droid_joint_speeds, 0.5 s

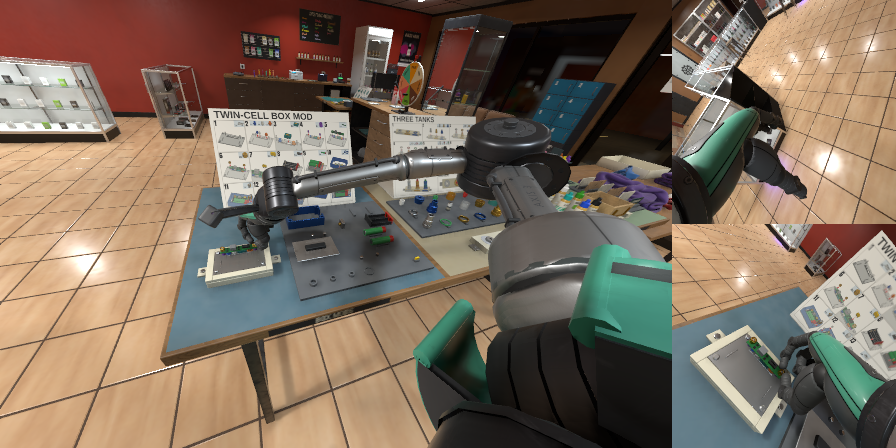R joints 121 58 -120 118 56 -58 75, 535 -195 37, 6 1 -100, 100 -4 6, 0, tips 13 37 106, 23 55 109, 6 44 72, -10 41 65, -22 40 58. L joints 109 68 -61 106 69 -112 58, 477 360 298, 0 0 -100, -85 -53 0, 96, tips 15 12 123, 21 -106 124, 4 -106 125, -13 -107 122, -28 -104 102. Torso joints 233. Base. Head -40 30. Camera 130 -58 400, 59 -56 -58, -64 -76 9

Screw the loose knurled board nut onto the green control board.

[0.00, 0.00, 0.00, 0.00, 0.00, 0.00, 0.00, 1.00, 0.005, -0.010, 0.002, -0.008, 0.012, 0.004, 0.000, 0.000, 0.000, 0.000, 0.000, 0.000, 0.000, 0.000, 0.000, 0.00, 0.00, 0.00, 0.00, 0.00, 0.00, 0.00, 0.00, 0.000, 0.000, 0.000, 0.000, 0.000, 0.000, 0.000, 0.000, 0.000, 0.000, 0.000, 0.000, 0.000, 0.000, 0.000, 0.000, 0.000, 0.000, 0.000, 0.00, 0.00]
